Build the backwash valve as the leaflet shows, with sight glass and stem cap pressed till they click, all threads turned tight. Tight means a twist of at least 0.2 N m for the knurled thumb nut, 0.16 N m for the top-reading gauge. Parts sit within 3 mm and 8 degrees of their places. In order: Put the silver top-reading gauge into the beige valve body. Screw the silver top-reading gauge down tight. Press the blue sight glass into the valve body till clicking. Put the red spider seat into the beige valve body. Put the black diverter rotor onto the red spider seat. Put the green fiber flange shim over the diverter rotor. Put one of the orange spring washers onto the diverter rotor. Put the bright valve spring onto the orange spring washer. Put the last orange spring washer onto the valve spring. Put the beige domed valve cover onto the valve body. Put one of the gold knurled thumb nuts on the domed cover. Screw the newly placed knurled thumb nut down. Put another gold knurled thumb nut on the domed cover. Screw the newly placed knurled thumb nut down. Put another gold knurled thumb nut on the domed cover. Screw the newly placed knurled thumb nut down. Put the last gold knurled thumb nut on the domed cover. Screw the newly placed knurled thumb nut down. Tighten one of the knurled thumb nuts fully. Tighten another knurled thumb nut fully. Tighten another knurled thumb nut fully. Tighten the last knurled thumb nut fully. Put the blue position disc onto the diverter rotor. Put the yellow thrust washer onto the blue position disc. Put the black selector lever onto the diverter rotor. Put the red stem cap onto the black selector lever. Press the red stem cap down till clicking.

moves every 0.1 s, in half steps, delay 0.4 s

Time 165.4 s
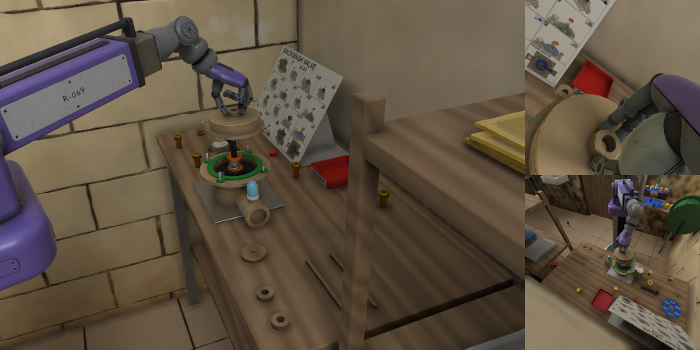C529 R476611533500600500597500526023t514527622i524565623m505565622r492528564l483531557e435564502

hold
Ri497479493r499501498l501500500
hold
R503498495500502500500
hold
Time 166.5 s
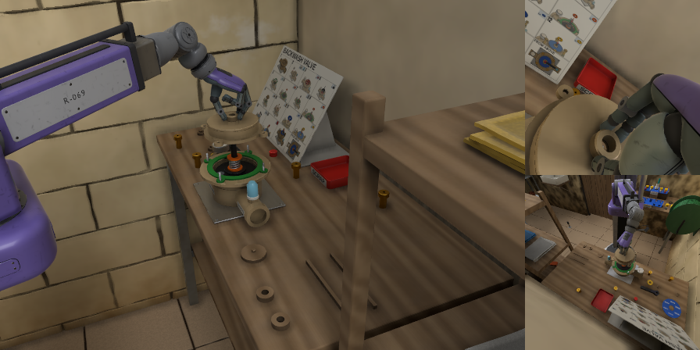C529 R476613533500600500597500525023t514527622i523565623m505565622r492529564l483531556e435565502

R496540498504504502500
R496546498504504500500
R498540499
R499528497
R499524497
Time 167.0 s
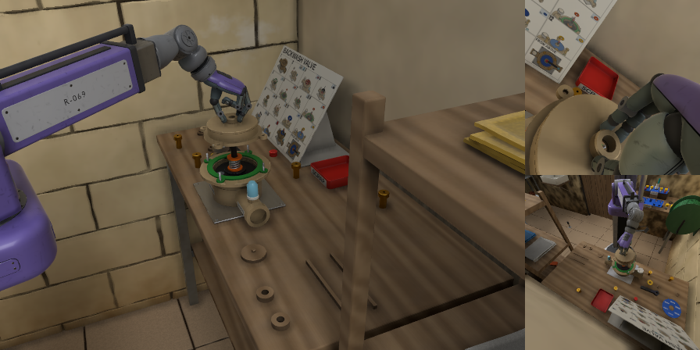C529 R475617533499600501597500524023t514527622i523565623m505565622r492529564l483531556e435569502

R499524497
R499524497
R502522496
R502512496
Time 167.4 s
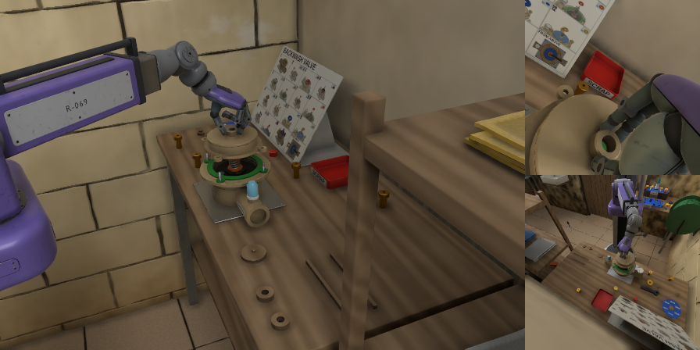C529 R475625533500600503597500523023t514527622i523565623m505565622r492529564l483531556e434575502

R501502498
hold
hold
hold
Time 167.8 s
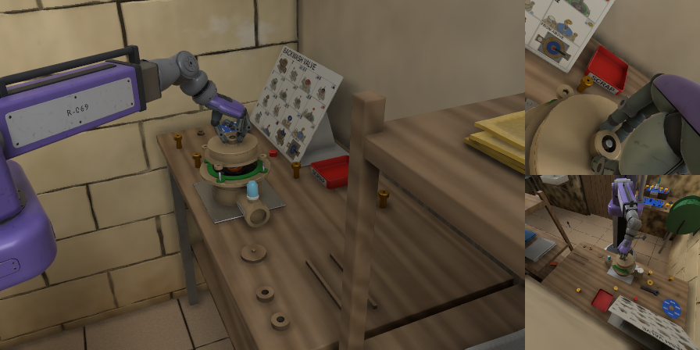C529 R475630533499600502597500523023t514527622i523565623m505565622r492529564l483531556e434579502

hold
R502498496497500501500
R502504496
R502510496
R499514497t504535484i497478493m501483493
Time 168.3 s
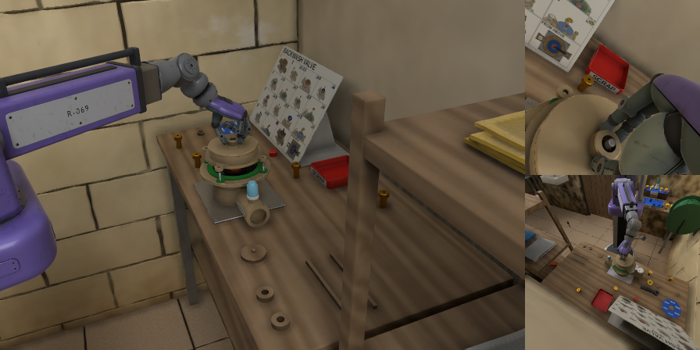C529 R475630533500600503597500523023t514527622i523565623m505565622r492529564l483531556e434579502

R499516497
R499518497
R501518498
R501516498
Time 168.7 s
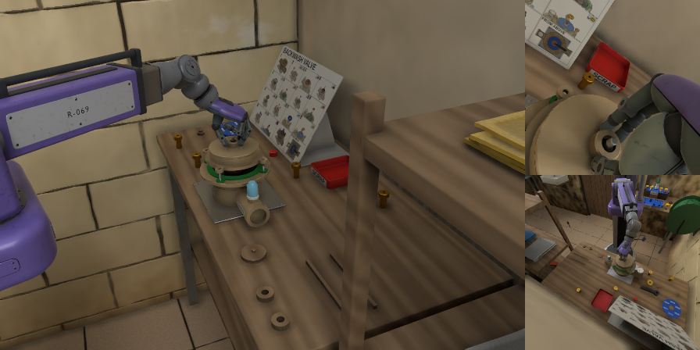C529 R475633533499600501597501523023t514527622i523565623m505565622r492529564l483531556e435580502

R499514497
R499508497
hold
hold
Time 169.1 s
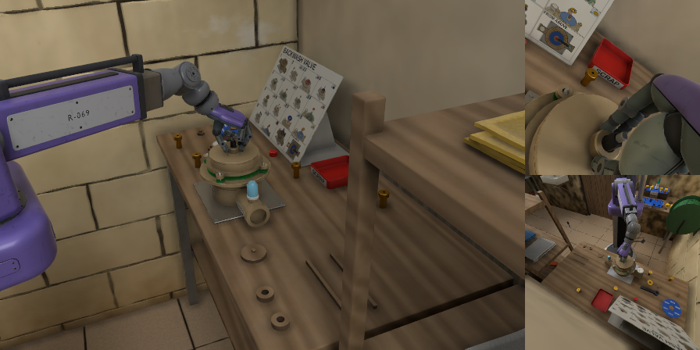C529 R475637533499600501597501523023t514527622i522566623m506565623r492529564l483531556e435584502

Rt501519494i499489498m500491497r500500499
Rt501500500i500501500m500501500r500499500l499500500
Rt500499500r499500500l499500500
Rm500501500r500501500l501500500
Rt500500499i499500500m500501500r500501500l501500500
Rt500499500i500501500
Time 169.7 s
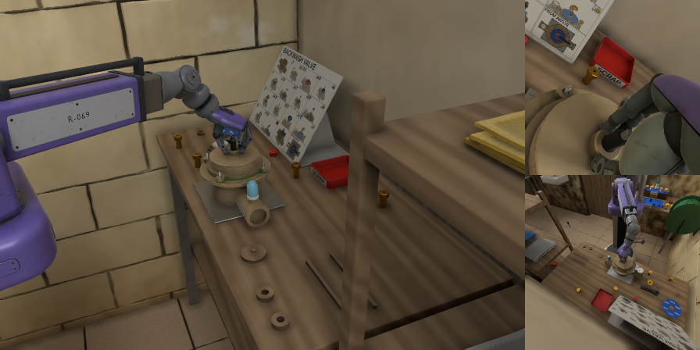C529 R475638533499600501597500523025t514526622i523566623m506566623r492528564l483531556e435585502

Rt500495500i500504500m500505500l500500501
Rt500493500i500509499m500510500r500500503l500499505
Rt501493500i501507500m501512500r499501510l500500509
Rt501495500i501503500m501510500l500501510
Rt501499500r500501505l500501505
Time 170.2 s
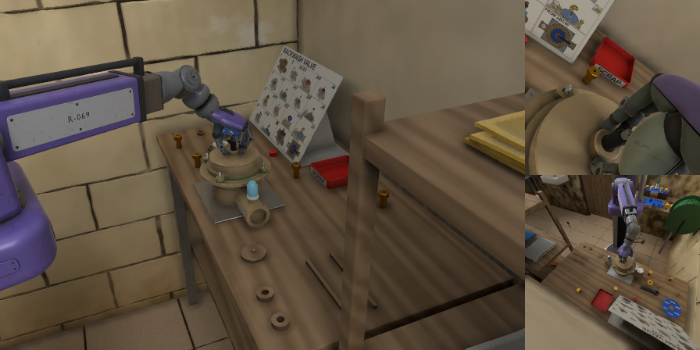C529 R475638533499600501597500523030t514524622i522569623m506567623r492529564l483531556e435585502

Rt500502500r500501503l500501502
Rm500498500r500501504l500501505
Rt500507499i500497500
Rt501516497i500492499m499493499r500500499l501500501
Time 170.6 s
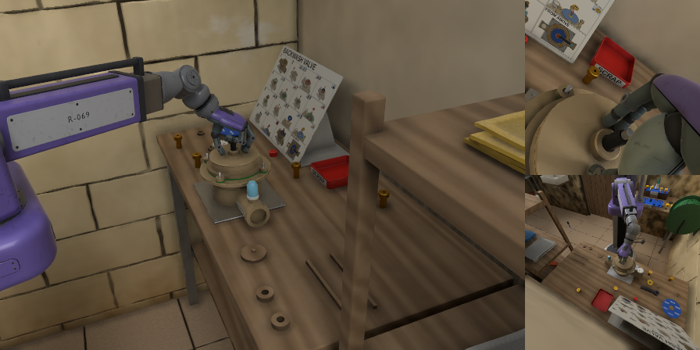C529 R475638533499600501597501523045t515517622i523575623m507579622r491530574l482531565e435585502

Rt502525493i499487498m499488497r500499496l501499496
R501490498t500495501i500503500m500498501r500500501l500501502
R502474496t500490502r500501502l500501502
R514450493t499488502i500507500m500505502
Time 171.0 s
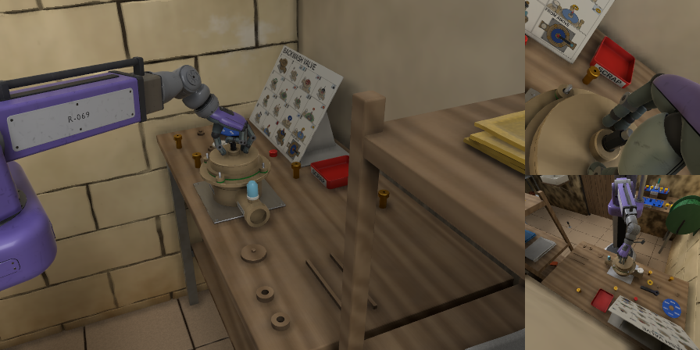C529 R475638533499600501597501523035t515524621i523572623m507577622r491531577l482532569e435585502

R533426491t500494501i500503500l500500502
R565424484499498502500t500499500m500501500
R599448477499496502500t500502500
R621480472499494502500i500499500
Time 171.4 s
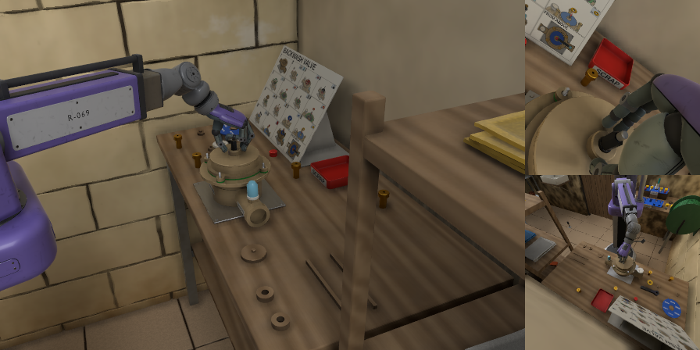C529 R476633533499600501597501523040t515520622i523575623m506574623r492531578l482532569e435581502

R631506470499494502500
R629522469499494502500
R628534471499496502500
R625540472499496502500
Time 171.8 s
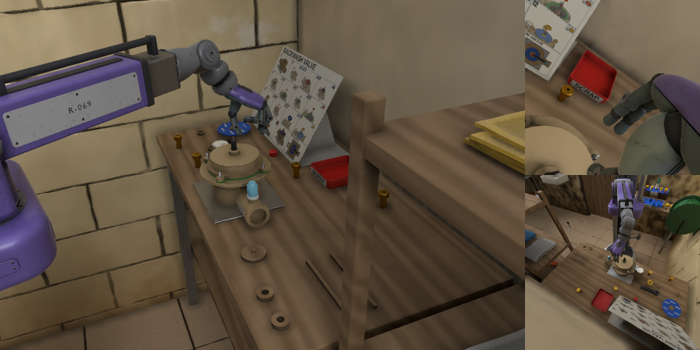C529 R493623529497600501597502525041t515519622i523575623m506575623r492532578l482532570e451572500

R623544471499496502500
R623546471499494502500
R623550471
R623548473500496500500
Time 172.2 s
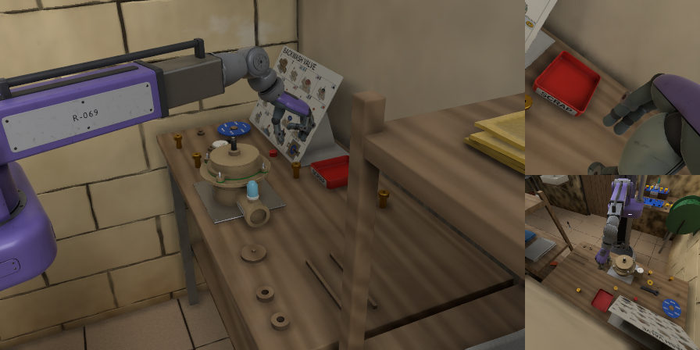C529 R519629524495600500596505529040t515520622i523575623m506575623r492532578l482532570e476576497

R621548472499496502500
R616546472497494501500
R611544474
R591538478500496500500
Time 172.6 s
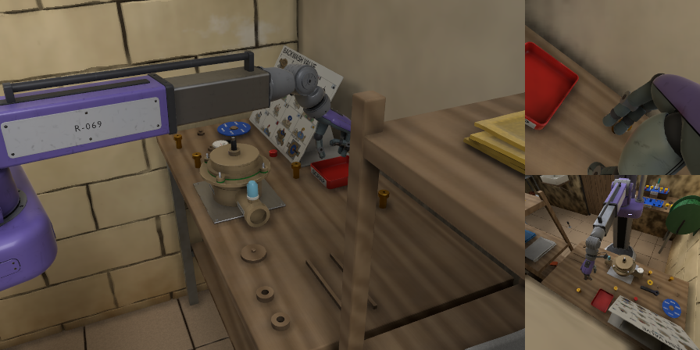C529 R545638518493600499594507532040t515520622i523575623m506575623r492532578l482532570e501584493

R562526485
R535512490500498500500
hold
R501500498
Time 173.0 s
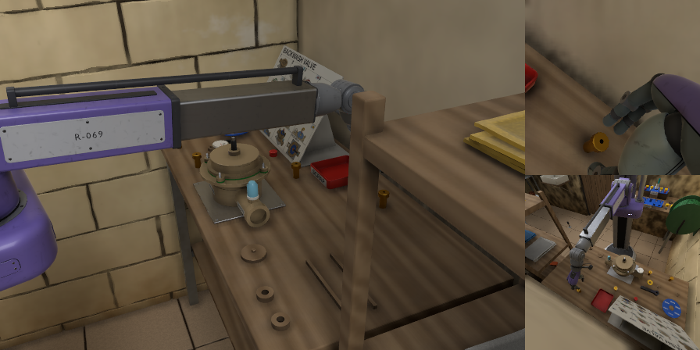C529 R567647513492600497593509535040t515520622i523575623m506575623r492532578l482532570e524592490

hold
hold
hold
hold
